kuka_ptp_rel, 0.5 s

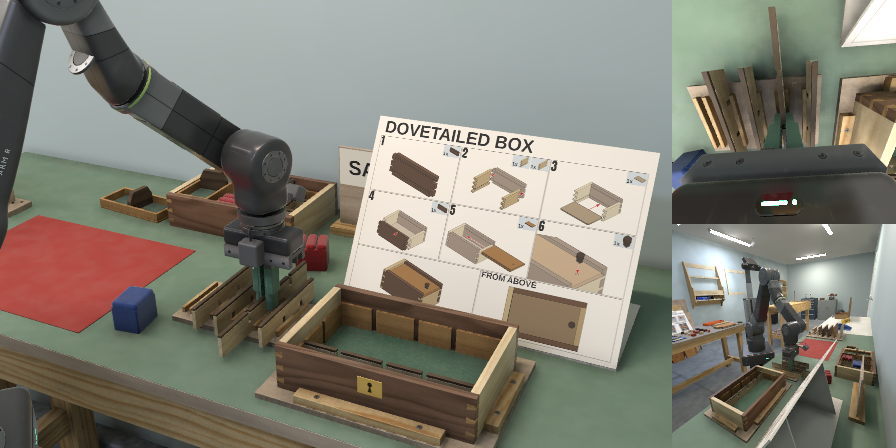R joints -26 40 90 0 49 -19, 521 151 875, 0 0 -100, 70 -71 0, 5. Torso joints 431. Base. Camera 284 -919 1504, 28 86 -42, 95 -32 -2

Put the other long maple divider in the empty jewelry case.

PTP_REL {A1 0.54, A2 -4.37, A3 -2.17, A4 -0.02, A5 6.58, A6 -2.04}
GRIP(0.0)
